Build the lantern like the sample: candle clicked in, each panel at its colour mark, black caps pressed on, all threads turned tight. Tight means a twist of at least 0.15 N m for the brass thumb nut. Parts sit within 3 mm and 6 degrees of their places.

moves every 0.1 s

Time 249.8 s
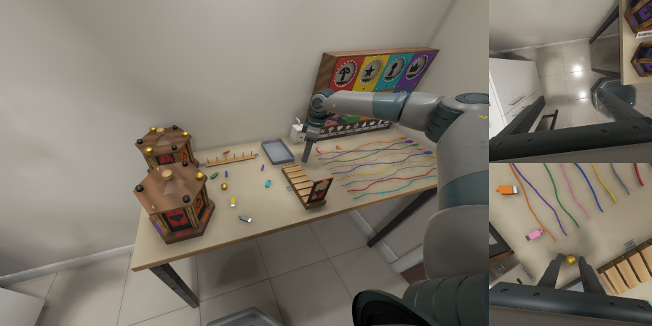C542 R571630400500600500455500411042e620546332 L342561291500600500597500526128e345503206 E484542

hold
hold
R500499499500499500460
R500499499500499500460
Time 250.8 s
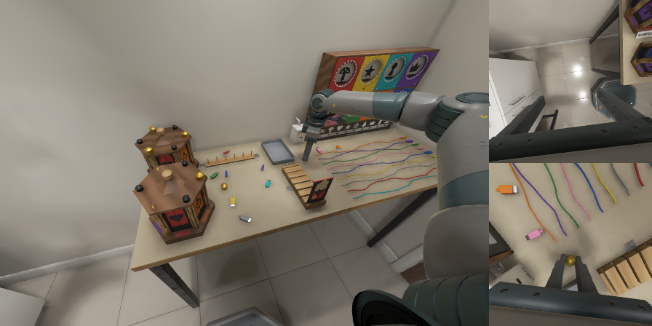C542 R571629399500600500456500410023e620546332 L342561291500600500597500526128e345503206 E484542

R480460491500491500500
R466458484500485500500
R454464480500480500500
R448470477500477500500
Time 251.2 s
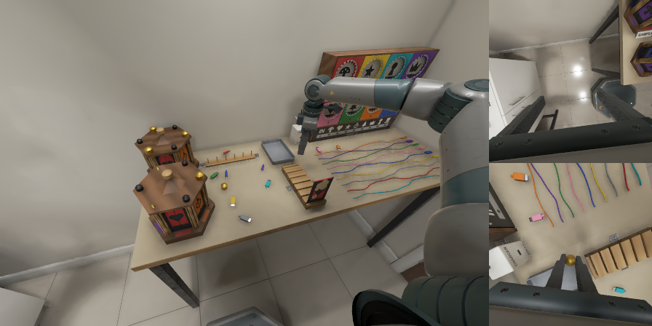C542 R560617395500600500471500404023e618540332 L342560291500600500597500526128e345503206 E484542

R445476475499476500500
R444478475499475500500e474485514
R444479474500475500500
R444479474500475501500
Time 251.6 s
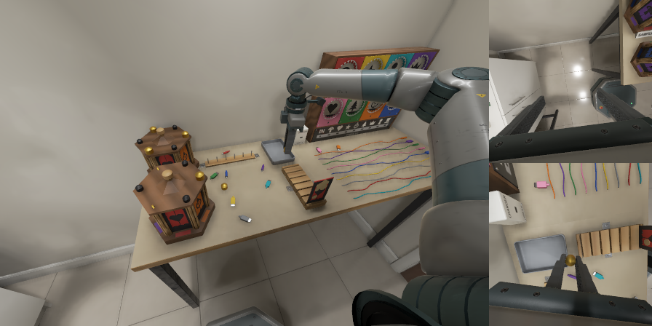C542 R542610388501600500498500400023e611535336 L342561291500600500597500526128e345503206 E484542

R444479474500475501500
R444479475499475501500
R444479475499475500500
R444479475500475500500e459486515
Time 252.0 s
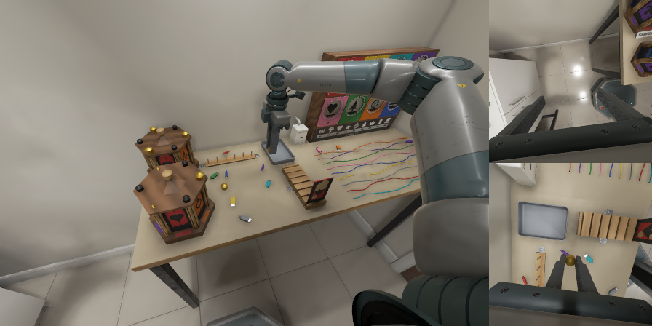C542 R524604380500600500526500403023e601532341 L342561291500600500597500526128e345503206 E484542

R444479474500475500500e459485513
R444479474500475500500e457485512
R444480474500475501500e456487511
R445480475500475501500
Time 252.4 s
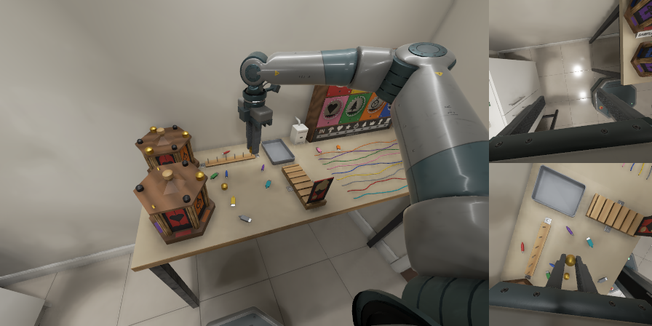C542 R506597373501600500551500414023e588527345 L343561290500600500597500526128e346503206 E484542

R445480475500475501500
R445479475500475500500
R445479475500475500500
R444479474500475500500
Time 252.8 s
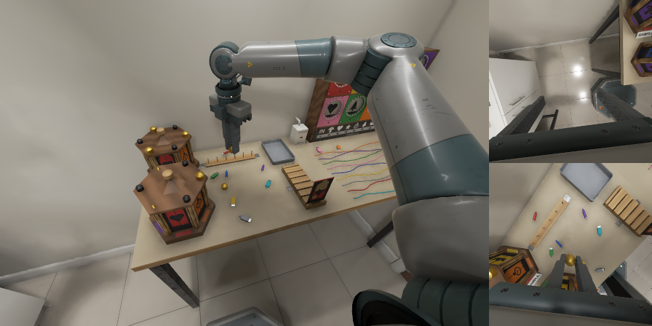C542 R488591365501600500573500432023e573523348 L343561290500600500597500526128e346503206 E484542

R445479474499475500500e447490502
R444479475500475501500e445490500
R445480475500475501500e446489497
R445481474500475501500
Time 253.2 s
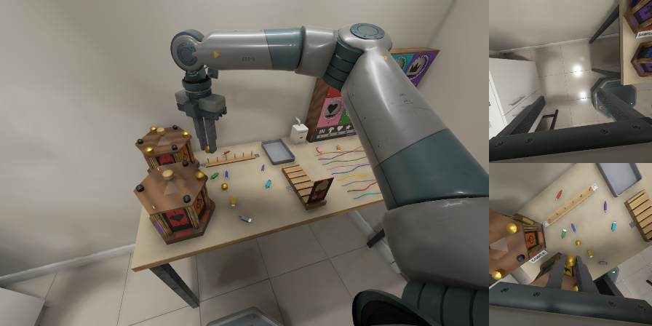C542 R470585358500600500589500454023e556520349 L343561290500600500597500526128e346503206 E484542

R445483475500475500500
R445485475500475500500
R444487475500475501500
R445489474500475501500
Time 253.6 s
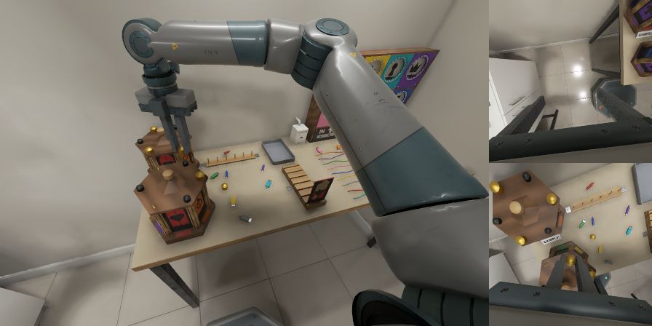C542 R452580351501600500598499481023e538518347 L343561291500600500597500526128e346503206 E484542

R447495475500476501500
R452503477500478501500
R464512483500484501500
R478518489500490501500
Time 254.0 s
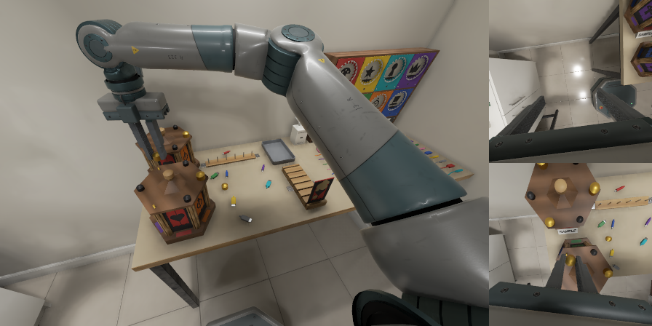C542 R437582344500600500600500503023e523520343 L343561291500600500597500526128e346503206 E484542

R490515495
R497509497500497500500
hold
hold
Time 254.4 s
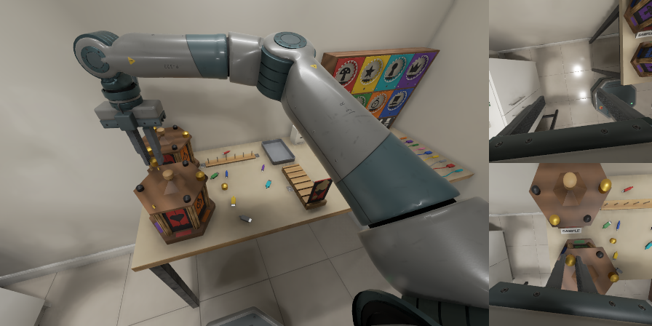C542 R435585344500600500600500507023e520522343 L343561291500600500597500526128e346503206 E484542

hold
hold
R501502501
R502506501
R502511501
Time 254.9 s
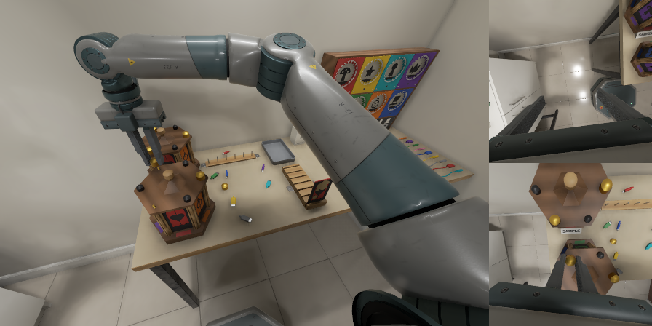C542 R435586344500600500600500507023e520523343 L343561291500600500597500526128e346503206 E484542

R502513500
R501513500e499505501
R501511499
R501507499
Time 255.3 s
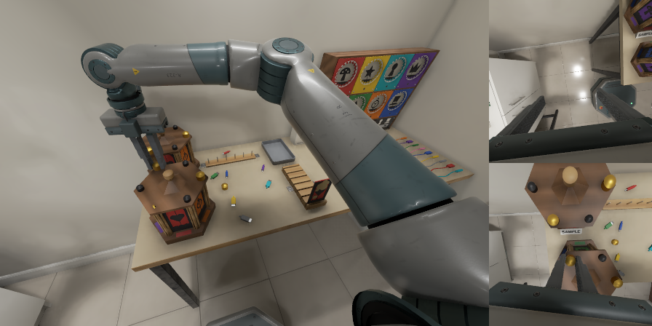C542 R435590344500600500600500507024e520525344 L343561291500600500597500526128e346503206 E484542

hold
hold
hold
R501501499500523501500
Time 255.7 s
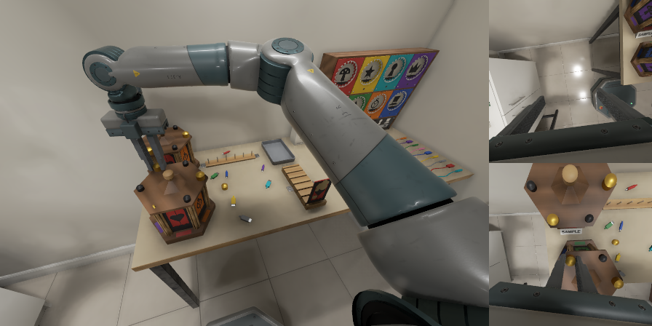C542 R435591344500600500600500506023e520525344 L343561291500600500597500526128e346503206 E484542

R501501499500545501500
R501501499500563500500
R501501499501570500500
R501501499501572500500
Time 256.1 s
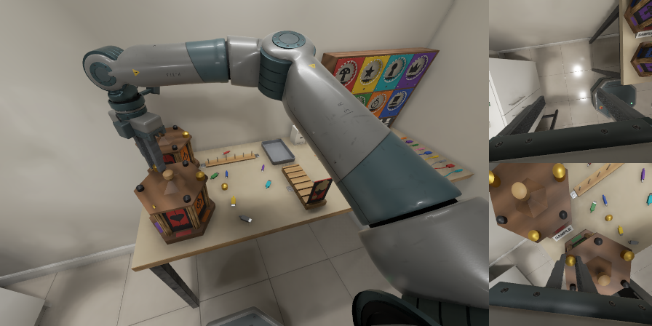C542 R435591344500600500583500444023e520522343 L343561291500600500597500526128e346503206 E484542

R501501499501573500500e499486494
R501501499500573500500
R500501500500574500500
R500501500500574500500e497484492
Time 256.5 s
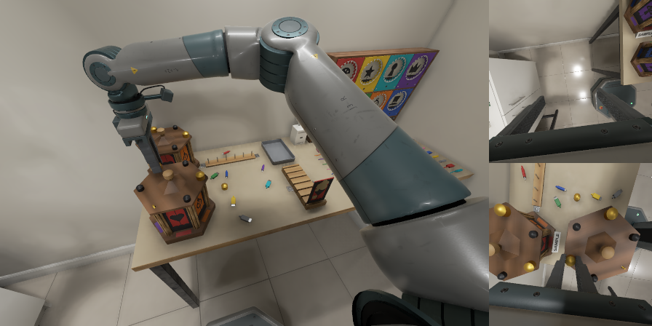C542 R435591344500600500518499402023e520517342 L343561291500600500597500526128e346503206 E484542

R500501500501574500500
R500501500501574500500
R500501500501574500500
R500501500501574500500e494481488
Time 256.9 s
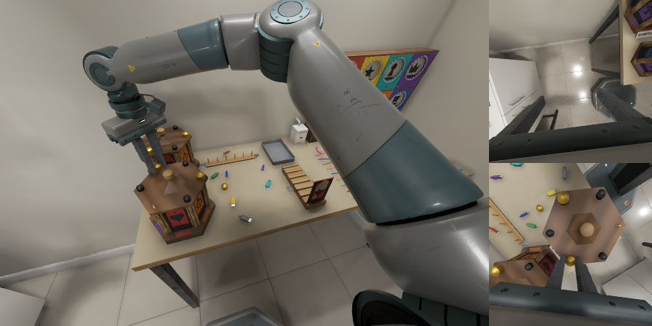C542 R435591344500600499442500419023e519512339 L343561291500600500597500526128e346503206 E484542

R500501500501574500500
R501501500501574500500
R501501500501574500500
R501501500501574500500e490479483
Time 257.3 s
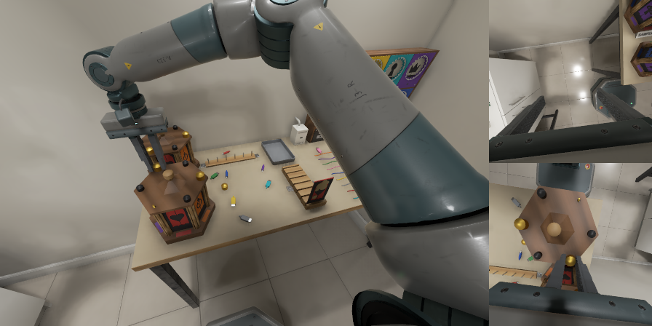C542 R435591344500600500401500485023e518505335 L343561291500600500597500526128e346503206 E484542

R501501501500574500500
R501501501500573500500
R501501500500573499500
R501501500500574499500
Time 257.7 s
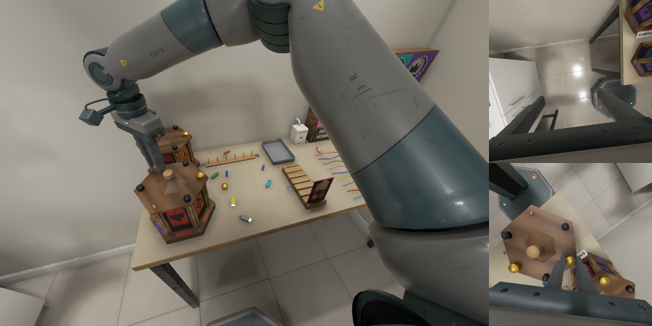C542 R435591344499600499421500561023e515498330 L343561291500600500597500526128e346503206 E484542

R501501500500570499500
R501501500500552499500
hold
hold
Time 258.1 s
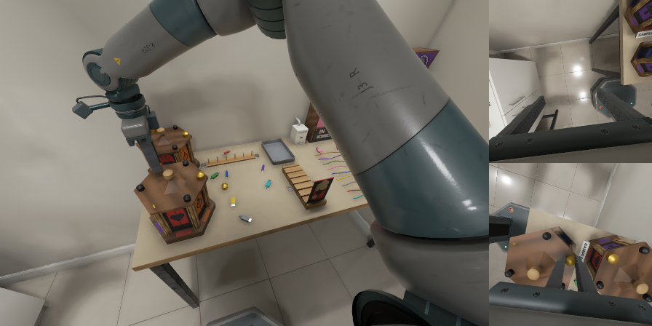C542 R435591344500600500462500593023e512493324 L343561291500600500597500526128e346503206 E484542

hold
hold
hold
R502501500500501500510
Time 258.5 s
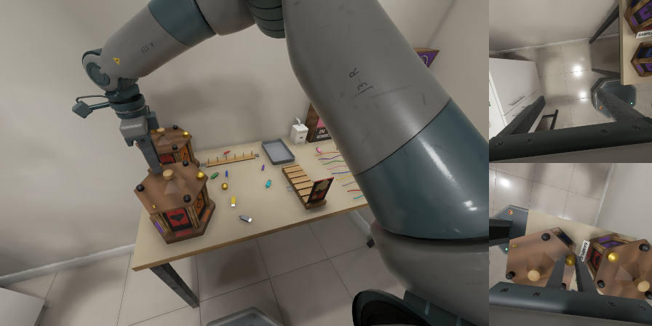C542 R435591344500600500465500594023e512493324 L343561291500600500597500526128e346503206 E484542

hold
hold
hold
R502498499500496500500
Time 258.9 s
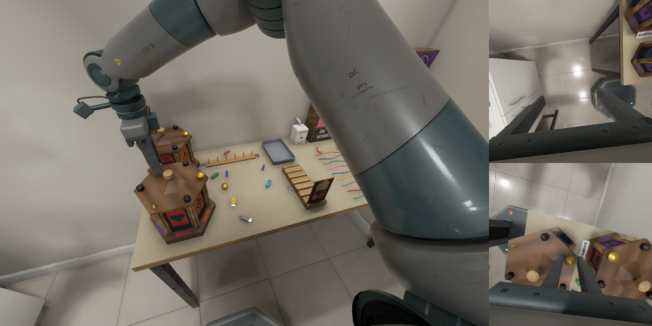C542 R435591344500600500465500594033e512493324 L343561291500600500597500526128e346503206 E484542

R501498499500477500500
R501499499500456500500
R501500500500439500500e506518517
R501500500500431500500
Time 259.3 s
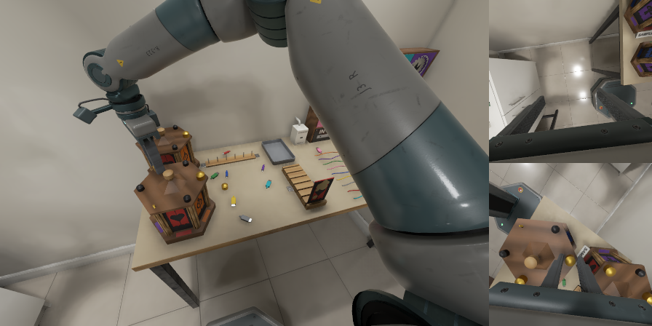C542 R435591344500600500427500568033e514496327 L343561291500600500597500526128e346503206 E484542

R501499499500428500500
R501499499500427500500
R501499499500427501500
R501499500500427501500
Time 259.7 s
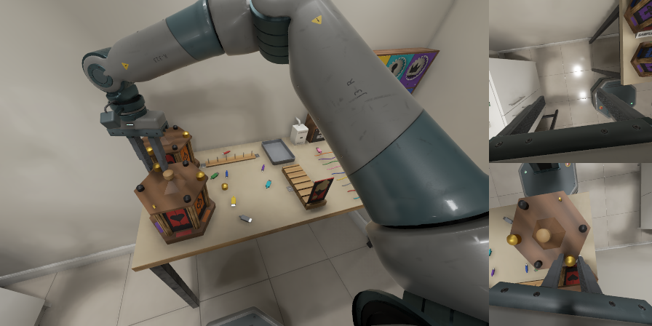C542 R435591344500600500400500495033e517502333 L343561291500600500597500526128e346503206 E484542

R502499500500427501500
R502499499500426500500
R502499499500426500500
R501499499500426500500e501521510
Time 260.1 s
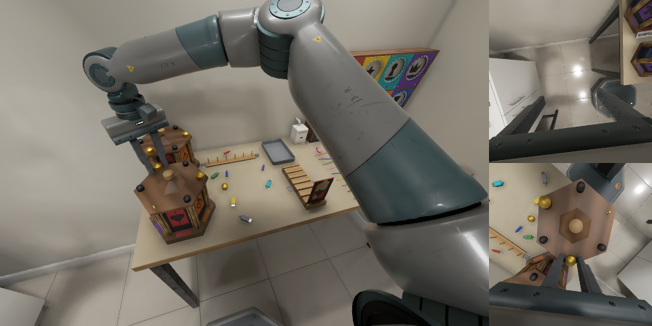C542 R435591344500600500435500424033e519510338 L343561291500600500597500526128e346503206 E484542

R501499500500427500500
R501500499500427500500
R501499499500427500500
R501500499500426500500
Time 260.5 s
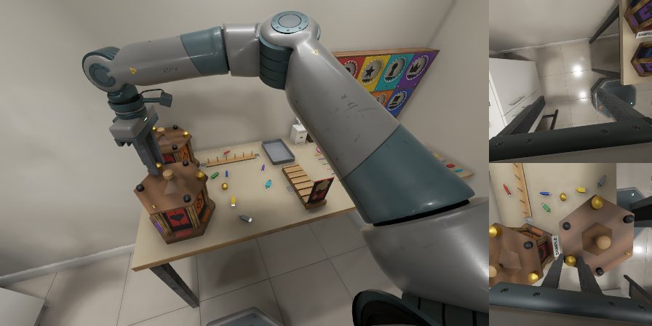C542 R435591344500600500510500401033e520515341 L343561291500600500597500526128e346503206 E484542

R501499500500426500500e501518507
R501499500500426500500
R502499499500427500500
R502499499500427500500
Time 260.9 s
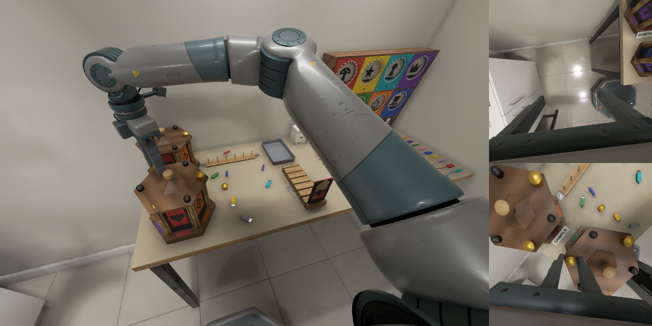C542 R435591344500600500579500439033e520521343 L343561291500600500597500526128e346503206 E484542

R501499499500427500500
R501499499499426500500e497514503
R501499499500426500500
R501499499500426500500
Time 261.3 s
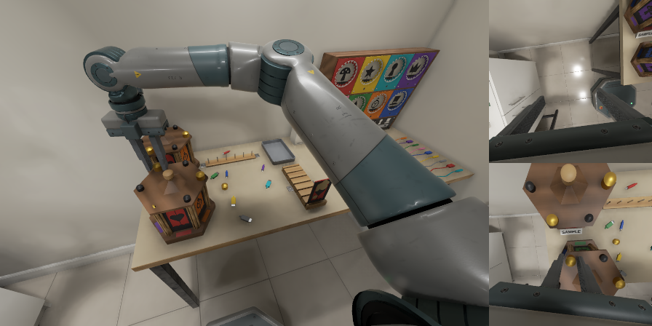C542 R435591344500600500599500515033e520525344 L343561291500600500597500526128e346503206 E484542

R502499499500426500500
R501499500500427500500
R501500499500427500500
R501500499500430500500
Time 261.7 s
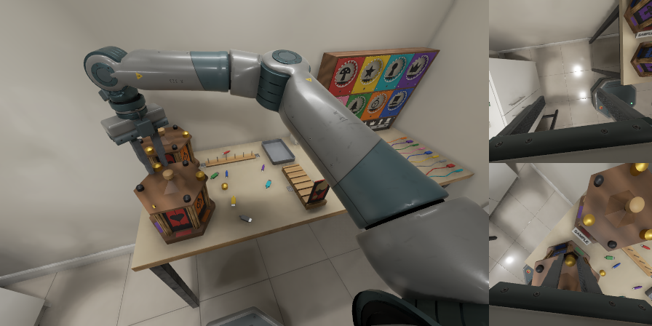C542 R435591344500600500558500582033e520530345 L343561291500600500597500526128e346503206 E484542

R501499499500449500500
R502499499500470500500
hold
R502499500501496500466
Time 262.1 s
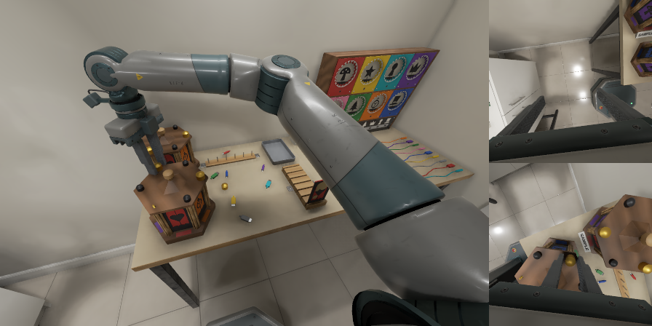C542 R435591344500600500526500597031e520532346 L343561291500600500597500526128e346503206 E484542

hold
R501499500
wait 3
R501499500500523500500e498494498
R501499500500545500500
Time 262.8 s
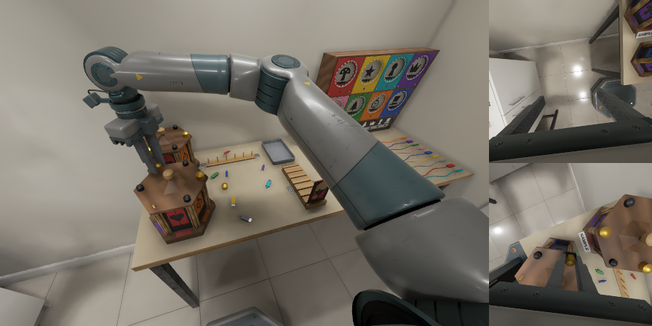C542 R435591344500600500530500595024e520531346 L343561291500600500597500526128e346503206 E484542

R501499500501563500500
R501499500501571500500
R501499500500574500500
R501499500500574500500
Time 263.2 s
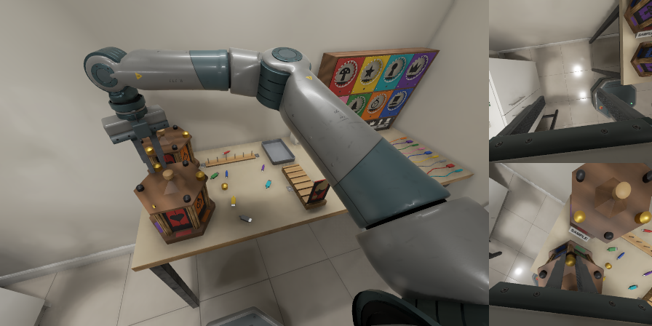C542 R435591344500600500586500552024e520528345 L343561291500600500597500526128e346503206 E484542

R501499500500574500500
R501499499500574500500e498485495
R501499499500575500500
R501499499500575500500
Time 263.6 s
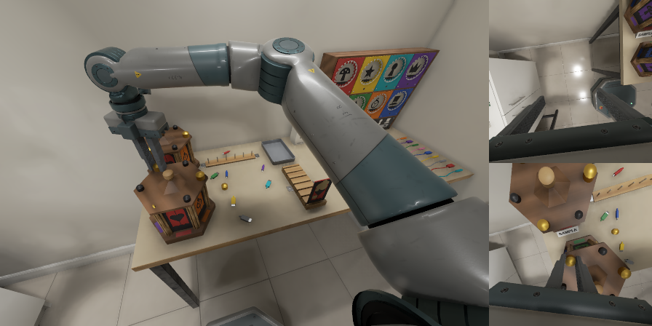C542 R435591344500600500596500473024e520524344 L343561291500600500597500526128e346503206 E484542

R501499499500574500500
R501499500500574500500
R501499500500574500500
R501499500500575500500e495483492
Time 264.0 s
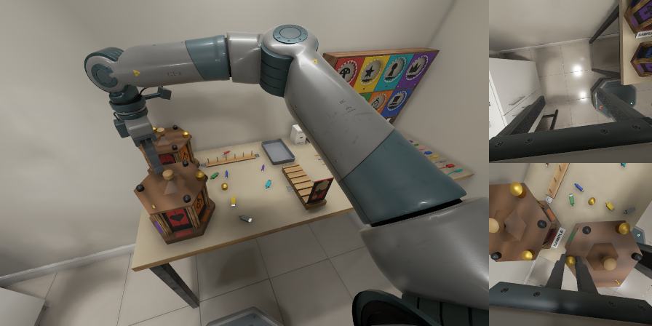C542 R435591344500600500546500411024e520519343 L343561291500600500597500526128e346503206 E484542

R501499500500575500500
R501499500500575500500
R501499500500574500500
R501499500500574500500
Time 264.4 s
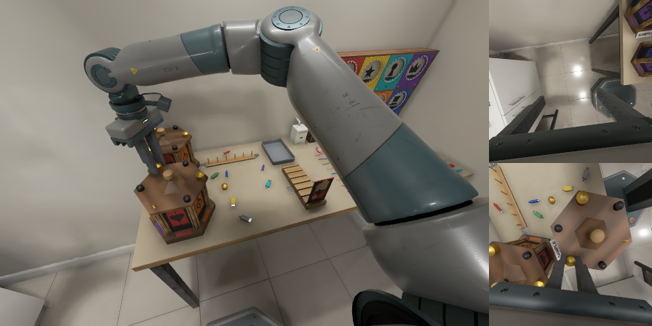C542 R435591344500600500467500406024e520513340 L343561291500600500597500526128e346503206 E484542

R501499500500574500500e493481488
R501499500500575500500
R501499500500575500500
R501499500500575500500
